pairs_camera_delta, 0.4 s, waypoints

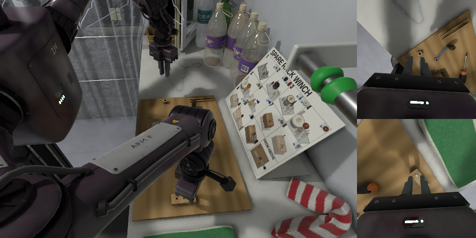R 37 212 570, 0 69 72, -43 65 -62, 20. L -60 -199 844, 0 69 72, 82 42 -40, 19. Base. Camera 626, 0 -69 -72

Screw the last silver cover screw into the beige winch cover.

R: position x=-1 y=+18 z=+20 rotation rx=+0.0 ry=+0.2 rz=+0.0 | L: position x=+0 y=+0 z=+0 | base forward=+0 left=+0 turn_left=+0.0
